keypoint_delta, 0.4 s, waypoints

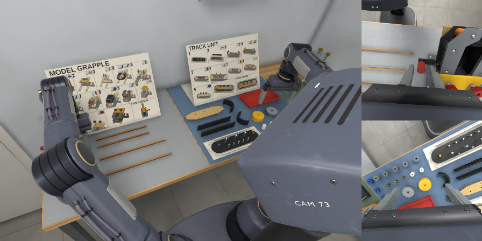R 426 588 676, 0 100 0, -100 0 -6, 110. L -325 616 425, 14 94 -32, -92 1 -39, 36. Base. Camera 749, 3 73 68, 100 -4 0

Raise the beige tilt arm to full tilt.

R500500500500500500500500500 L507449506497502503497502503 B500500500
